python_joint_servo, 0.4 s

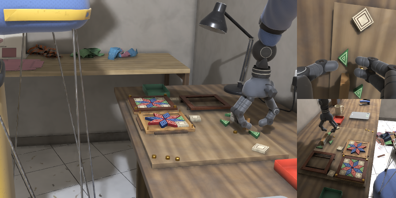R joints 77 28 -111 90 -64 -11 -22, 734 -127 55, -1 0 -100, -99 11 1, 38, tips 0 -31 159, 15 29 160, -15 29 160. Torso joints 880. Camera 3 -1044 497, 33 89 -30, 94 -34 3
arm.servo_j([1.352, 0.485, -1.936, 1.571, -1.111, -0.189, -0.385])
arm.gripper.move(0.038)
arm.move_thumb(0.000, -0.031, 0.159)
arm.move_index(0.015, 0.029, 0.160)
arm.move_middle(-0.015, 0.029, 0.160)
torso.move(0.880)

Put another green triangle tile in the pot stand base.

arm.servo_j([1.351, 0.486, -1.936, 1.551, -1.103, -0.188, -0.405])
